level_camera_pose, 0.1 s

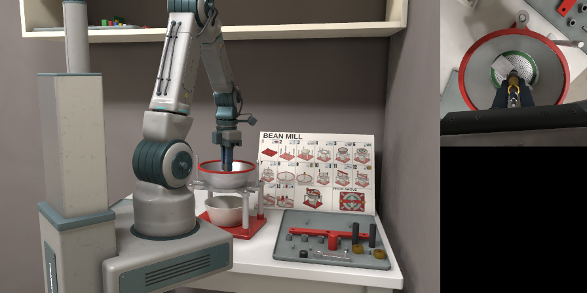R 20 297 1315, 0 100 0, 44 0 -90, 18. Base. Camera 495, 0 17 98, 100 0 0
R505574579500600500544500410018 B500500500

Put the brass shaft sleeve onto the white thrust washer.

R505574579500600499544499410000
